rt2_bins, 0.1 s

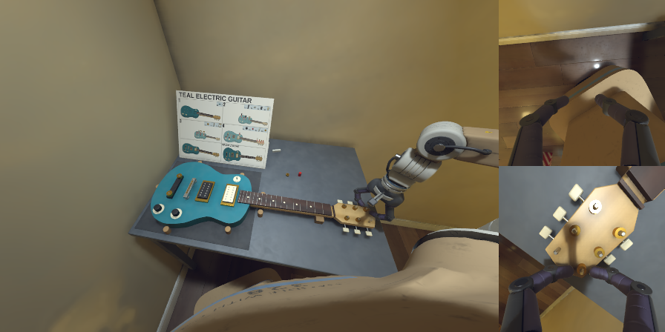R 206 -503 807, -1 0 -100, 98 17 -1, 21, tips 0 -19 130, 0 18 130. L 50 330 431, 0 0 -100, 84 -54 0, 40, tips 0 28 146, 0 -28 147. Base. Head -20 49. Camera 93 -28 1347, 62 -23 -75, -34 -94 0

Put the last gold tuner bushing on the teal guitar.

0 128 128 130 128 128 128 211 128 128 128 128 128 128 128 128 128 128 128 128 174 128 128 128 128 128 128 128 128 128 128 128
